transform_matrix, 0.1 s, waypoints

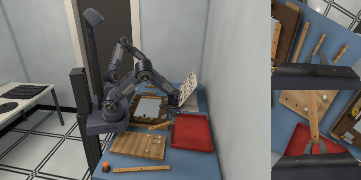R 465 -238 145, 1 0 -100, -26 97 -1, 23. L 412 439 152, 1 0 -100, 1 100 0, 24. Base. Camera 122 -1209 907, 9 89 -45, 99 -12 -5
right matrix: -0.966 -0.259 0.010 0.465 -0.259 0.966 -0.003 -0.238 -0.008 -0.005 -1.000 0.145; gripper: 0.023
left matrix: -1.000 0.007 0.006 0.412 0.007 1.000 0.002 0.439 -0.006 0.002 -1.000 0.152; gripper: 0.024
base: 0.000 0.000 0.000

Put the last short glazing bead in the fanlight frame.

right matrix: -0.998 0.056 0.001 0.425 0.056 0.998 0.002 -0.157 -0.001 0.002 -1.000 0.145; gripper: 0.011
left matrix: -1.000 0.007 0.006 0.412 0.007 1.000 0.002 0.439 -0.006 0.002 -1.000 0.153
base: 0.001 0.000 0.000
